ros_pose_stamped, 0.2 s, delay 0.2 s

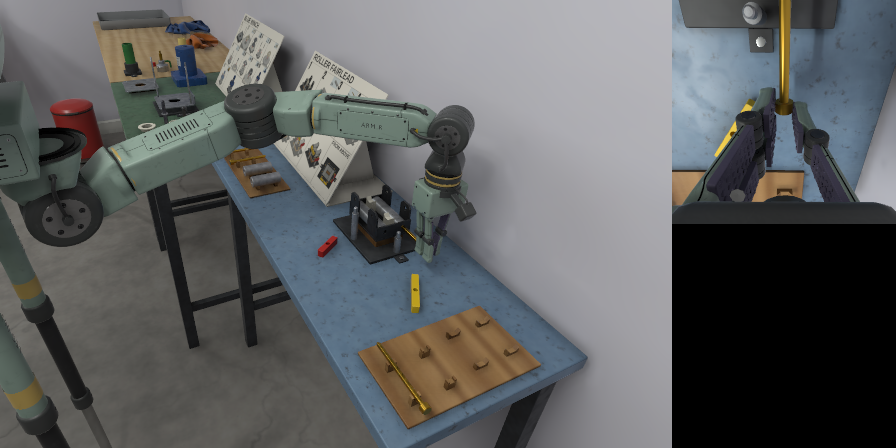R 831 -233 63, 0 0 -100, 100 -3 0, 14. Base. Camera 315 -775 603, 40 72 -56, 88 -47 3
pose: {position: {x: 0.8305, y: -0.2332, z: 0.0628}, orientation: {x: -0.716, y: -0.698, z: -0.001, w: 0.000}}
gripper: {position: 0.0142}
base: {forward: 0.0000, left: 0.0000, turn_left: 0.000}

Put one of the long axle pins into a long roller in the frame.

pose: {position: {x: 0.8317, y: -0.1847, z: 0.0629}, orientation: {x: -0.717, y: -0.698, z: 0.000, w: 0.001}}
gripper: {position: 0.0066}
base: {forward: 0.0002, left: 0.0000, turn_left: 0.000}
